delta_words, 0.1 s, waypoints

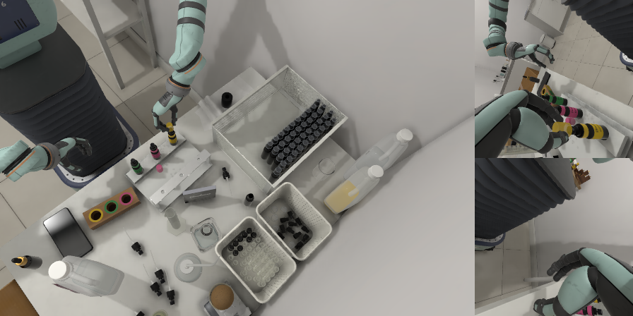R -359 836 326, 29 95 -12, 19 7 98, 38, tips 13 14 105, 20 64 106, 5 65 105. L -121 795 429, 18 95 -26, 82 0 57, 11, tips 13 -28 104, 20 -52 105, 5 -52 105. Base. Camera 928, 9 92 38, 100 -9 0

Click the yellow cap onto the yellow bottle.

R right 0 tipaway 0 open 1t500500500i500500500m500500500 L right 1 down 7 tipaway 0 close 11t500491498i499505499m500506498 B500500500
